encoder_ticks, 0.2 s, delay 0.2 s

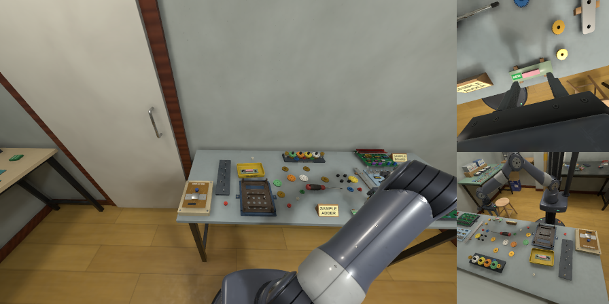R joints 55 58 52 0 69 -55, 401 -493 871, 0 -1 -100, 0 -100 1, 58. Torso joints 469. Base. Camera 26 153 1505, 77 1 -64, 2 -100 0
2676,2710,2645,2044,2833,1425,58,469,0,0,2048

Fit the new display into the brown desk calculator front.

2674,2715,2651,2044,2822,1427,58,469,0,0,2048
